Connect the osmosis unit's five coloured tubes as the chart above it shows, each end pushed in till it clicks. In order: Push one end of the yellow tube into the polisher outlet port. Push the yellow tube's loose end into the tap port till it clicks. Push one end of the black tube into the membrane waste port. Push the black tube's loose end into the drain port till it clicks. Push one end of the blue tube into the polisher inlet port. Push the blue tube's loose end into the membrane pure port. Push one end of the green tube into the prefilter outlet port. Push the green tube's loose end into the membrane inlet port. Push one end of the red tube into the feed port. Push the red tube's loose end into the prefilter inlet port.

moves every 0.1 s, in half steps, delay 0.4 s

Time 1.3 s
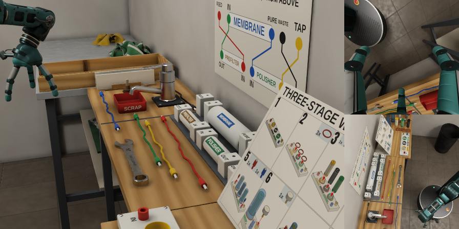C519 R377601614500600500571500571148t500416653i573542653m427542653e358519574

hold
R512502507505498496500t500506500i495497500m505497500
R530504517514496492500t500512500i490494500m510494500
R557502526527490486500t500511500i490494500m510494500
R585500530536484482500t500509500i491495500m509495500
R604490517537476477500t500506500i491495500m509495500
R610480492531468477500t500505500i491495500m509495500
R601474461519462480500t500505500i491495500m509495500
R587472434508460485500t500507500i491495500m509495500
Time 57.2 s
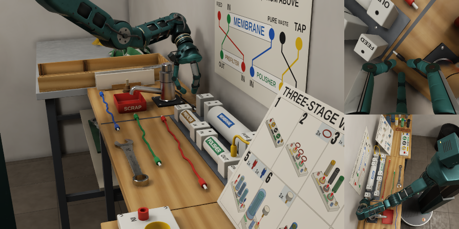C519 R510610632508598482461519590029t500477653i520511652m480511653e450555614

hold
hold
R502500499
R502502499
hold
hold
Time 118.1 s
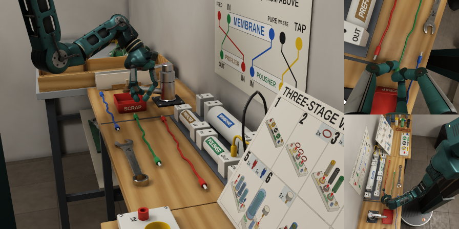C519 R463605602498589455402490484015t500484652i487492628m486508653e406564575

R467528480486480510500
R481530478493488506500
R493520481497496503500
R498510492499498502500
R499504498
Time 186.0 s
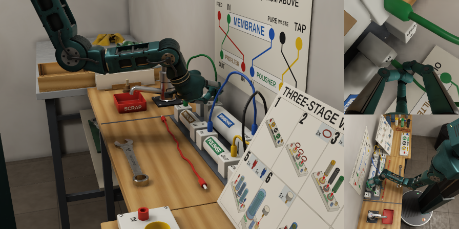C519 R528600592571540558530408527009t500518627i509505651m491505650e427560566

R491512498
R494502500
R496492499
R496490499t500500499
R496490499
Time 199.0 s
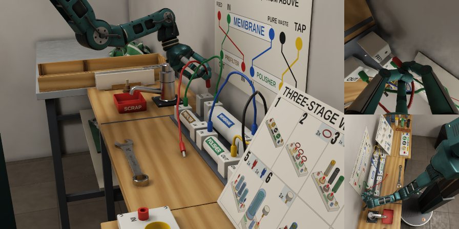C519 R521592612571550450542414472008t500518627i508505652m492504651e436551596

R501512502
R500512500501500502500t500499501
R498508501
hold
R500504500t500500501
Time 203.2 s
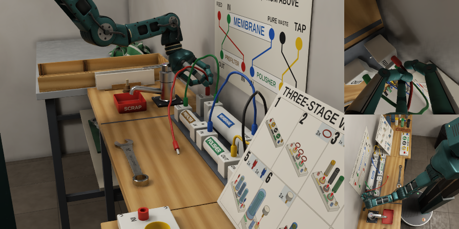C519 R522598612567554449548416474017t500517630i517510651m487507652e439549597

hold
hold
R492480517
R486458531
R477428536499502498500t500500501
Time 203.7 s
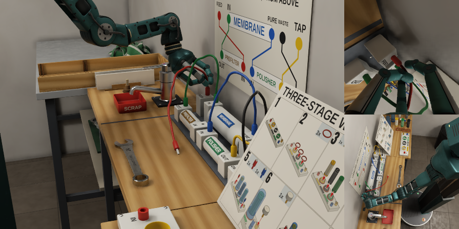C519 R521598612566555449549417474017t500518627i514508652m486508652e439549597

R466410528500502494500
R450418508500498485500t500500501
R442438485497492480500t500499501
R454446476488478479500t500499502
R474448474482464480500t500499502
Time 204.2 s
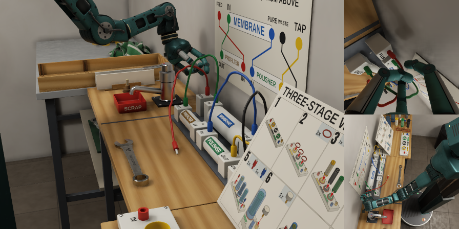C519 R517584619567554449547416474017t500518628i514508652m486508653e437549600

R492452477475458484500t500500502
R501458481470458490500t500499502
R501462483467458493500t500500501
R501468481466460497500t500501498
R498474480463462500500t500501497
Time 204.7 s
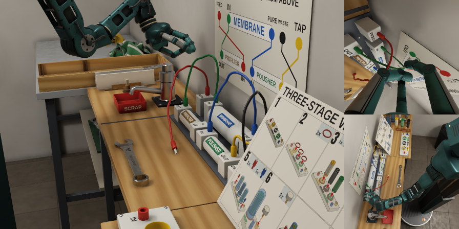C519 R508569614585536463536407493016t500517630i514508652m486508653e423558591

R496480478461464503500
R494488477460466507500
R491494475461468509500
R490500472460470511500
R487504468458472514500t500500501
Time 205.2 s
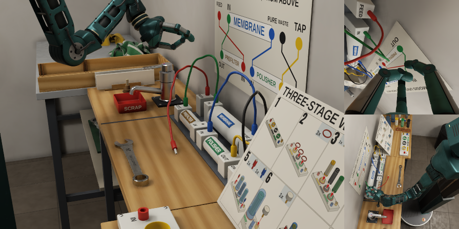C519 R508561610595527486530411535017t500518628i514508652m486508653e416561584

R485510467457474518500
R483514463458474520500t500499502
R483518461458476522500
R480522458461476523500t500499502
R477526456462478527500t500500501
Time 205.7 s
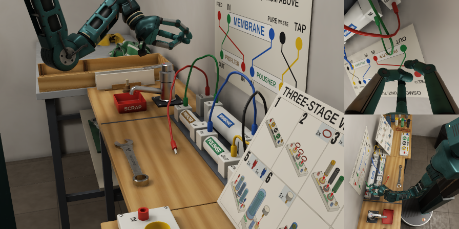C519 R505561603593536501525434571017t500518629i514508652m486508653e412563578

R476528453461480532500t500501498
R475532449464482533500t500501497
R475534447466482534500
R476534444467482536500
R476536442467482538500
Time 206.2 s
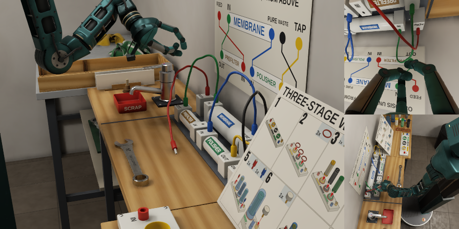C519 R499568591581558503518469593016t500517631i514508652m486508653e409563574

R477540440470482542500
R482542436473484543500t500500501
R491548432477484544500
R498554428479484545500t500499502
R509566421485484544500
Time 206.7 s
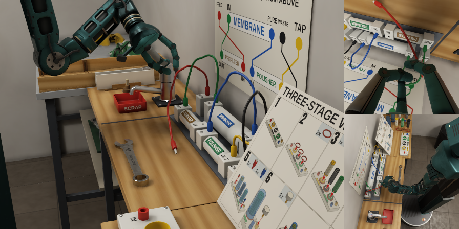C519 R492578576557582494506502600017t500518628i514508652m486508653e408564572

R518574416491484542500t500499502
R518574424495488533500t500500501
R516566439498492523500t500501498
R510556462499496513500t500501497
R507544479502498506500
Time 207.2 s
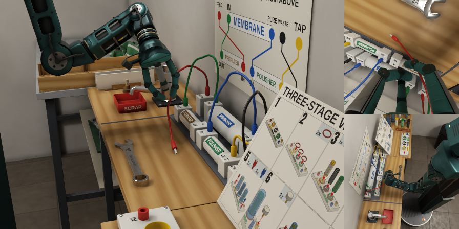C519 R491594556522597487487516598016t500517631i514508652m486508653e415563570

R504526491
R501510498
R500502500
R500502500t500500501
hold
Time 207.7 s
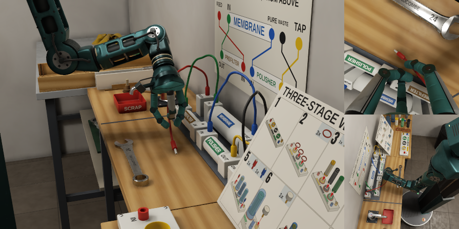C519 R493607546510599488481514597017t500518628i514508652m486508653e419562568

Rt500500501
R500502500499500502500t500499502
R499518502496496507500t500499502
R499534504494494514500
R501542502495496512500t500501498
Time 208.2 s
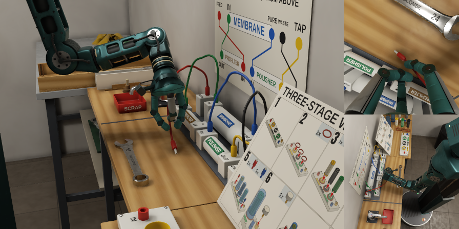C519 R493608546511599488481514597017t500518629i514508652m486508653e418562568

R501538498t500501497
R501528496
R499518496
R499510498
R500506500
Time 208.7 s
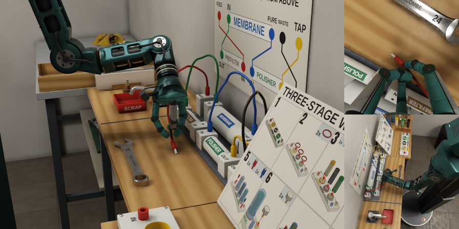C519 R493616546503599484477516596017t500518629i514508652m486508653e421561569

Rt500500501
hold
Rt500499501
Rt500499502
Rt500499502i490494497m509495498
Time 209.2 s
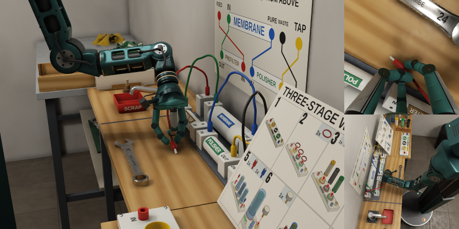C519 R493619546504599484477516596017t500518628i514508652m486508653e421561569

Rt500499502i484491491m516491491
Rt500500501i485491491m516491491
Rt500501498i479488485m521488485
Rt500501497i479488485m521488485
hold
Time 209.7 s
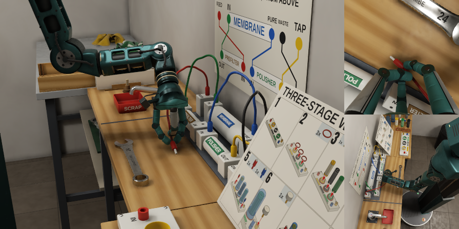C519 R493619546504599485477516596010t500516631i510506652m490506652e421561569

hold
Ri481489486
hold
hold
hold
hold
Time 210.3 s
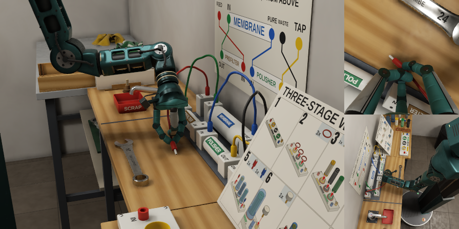C519 R493619546504599485477516596008t500517628i509505650m492505651e421561569

hold
hold
hold
hold
hold
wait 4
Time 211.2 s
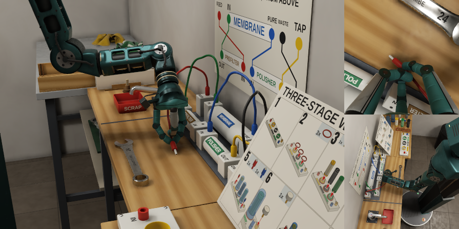C519 R493619546504599485477516596008t500517629i508505650m492505651e421561569

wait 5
R502478499
R502458499
R502464499499502498500
R500484500
R500496500500500500500
hold
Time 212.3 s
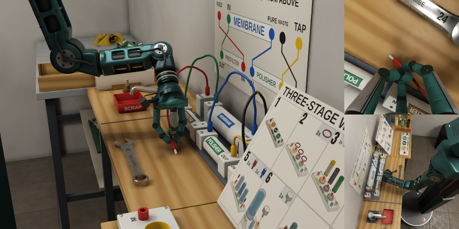C519 R494616546504599485477516596008t500517628i508505650m492505651e421561569

hold
R501492502502502499500
R500454508510506493500
R502414516519514486500
R504414522528520482500
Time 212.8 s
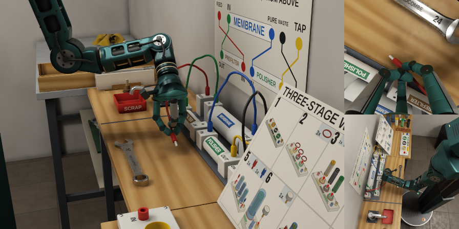C519 R494612545504599484478516596008t500517628i508505650m492505651e421561569

R509436526536522480500
R514458527537524477500
R518468526537526477500
R520476526536528480500
R521480523536530482500
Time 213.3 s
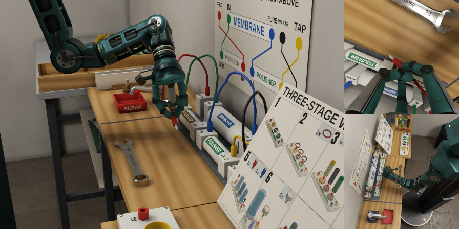C519 R495597550514599499490502599008t500518628i508505650m492505651e422561568

R522484519536530482500
R523488514537530483500
R524490512536532486500
R523490508536534486500
R522490506536534488500
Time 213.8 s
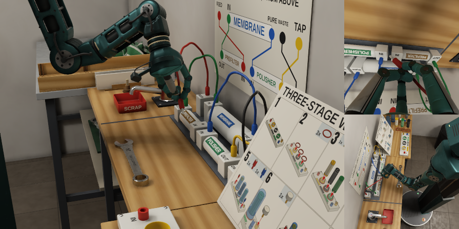C519 R500590557536590525512469594008t500517628i508505650m492505651e422561565

R520494505537534490500
R521498500537534492500
R520502497536534494500
R519508495536534496500
R519516493534534497500
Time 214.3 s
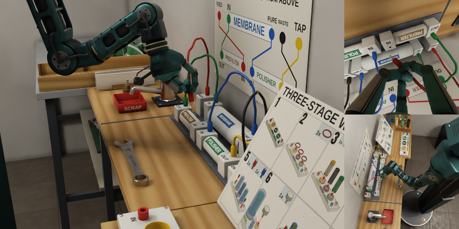C519 R507587560557573537531439573008t500517628i508505650m492505651e421561563

R514528492531532498500
R510538491527526499500
R507544494518516499500
R503542497508508500500
R502528499502504499500
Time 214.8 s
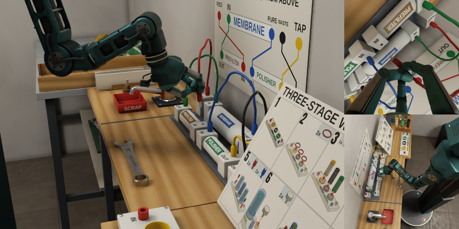C519 R513588559572558538545419537008t500517628i508505650m492505651e419562562

R500512500
hold
hold
hold
hold
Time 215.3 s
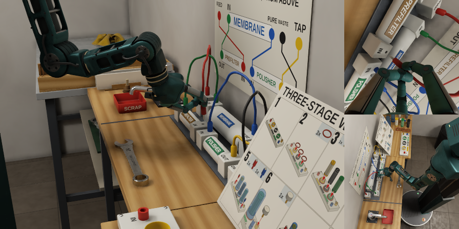C519 R514598557577553536548415522008t500517629i509505650m492505651e417562562

R501504502500500508500
R499508502500500515500
R499510502
R499512502499500504500
R498510501
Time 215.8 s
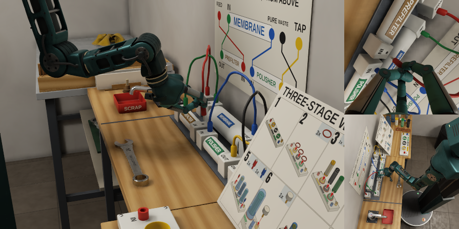C519 R514598558576555536550416522008t500517628i509505650m492505650e417562562

R500508500
R500506500
hold
R500502500
hold
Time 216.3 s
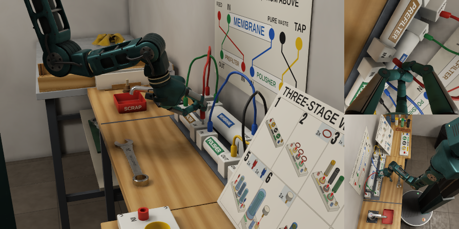C519 R514601558573558536554419523008t500517628i508505650m492505650e419562562

R500500500
hold
hold
R502508499
R502516499
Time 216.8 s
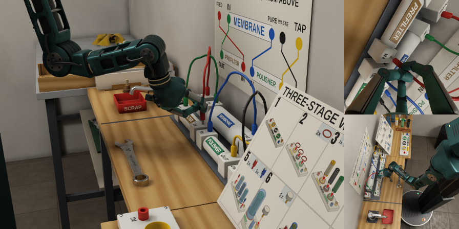C519 R514601558573558536554419523007t500517629i509505650m492504650e419562562

R498520499
R496524499
R496526501
R494530502t500500499
R494530502
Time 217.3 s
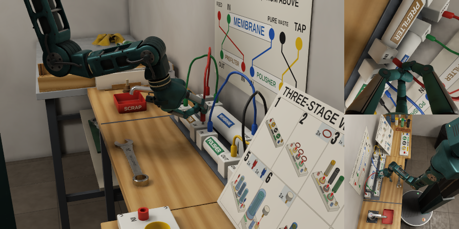C519 R514603558573558536553418523008t500517628i509505650m492504650e419562562

R495526504
hold
R495524504t500500501
hold
hold
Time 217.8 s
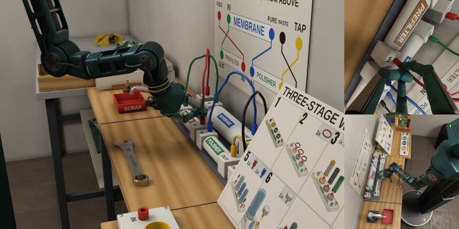C519 R514605558574556536552417522008t500518627i509505650m492504650e418562562

R496518501
R498510501
R500500500
R502492499
R502490499t500500498
R502490499m519489486
Rm519489485
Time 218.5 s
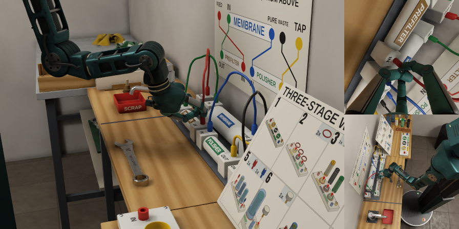C519 R514605558573558536553418522008t500517628i509505650m492504650e418562562

Ri480489486m520489485
R500492500i480489485
hold
Rt500500501i497498496m503498496
Ri511506499m489506499
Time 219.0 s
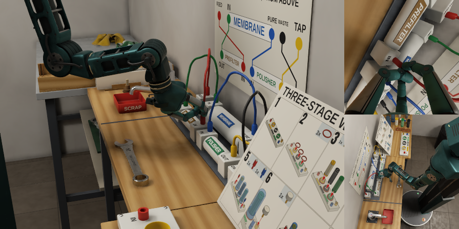C519 R514604558572559536554419523008t500518626i509505650m492504650e419562562

Rt500500502
Ri510506500m490506500
Rt500500501i501501502m498501502
Rt500500502i497498503m503498503
Rt500499502i495497502
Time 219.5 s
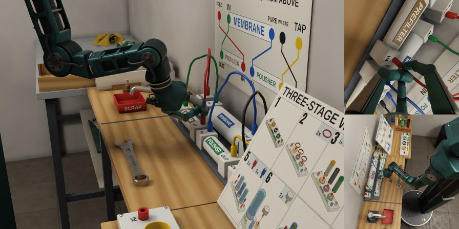C519 R515603558573558536553418523018t500518628i515509649m486508649e419562562

Rt500499502i496498501
Rt500499503
Rt500499502
Rt500500499
Rt500500498
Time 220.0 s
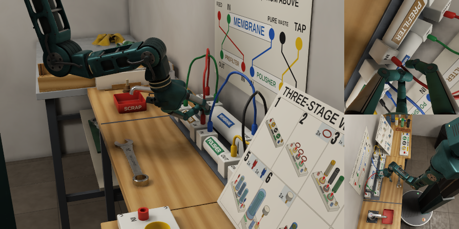C519 R514603558573558536554419523018t500517630i515509652m485508652e419562562

hold
hold
R481484491
R461468480t500500501m500500501
R435450468t500501500
